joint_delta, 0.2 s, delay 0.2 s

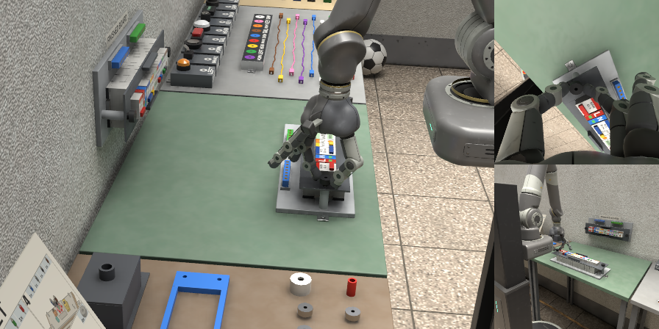R joints -7 15 11 145 -16 24 53, 362 89 90, 1 -1 -100, 84 -54 2, 24, tips 0 -26 175, 30 109 170, 0 21 176, -30 99 175. Torso joints 821. Camera 417 1530 837, 7 -89 -45, -100 -9 4

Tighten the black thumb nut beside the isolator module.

R570476569500484532230499t500501502i500516487m500499502r500526482
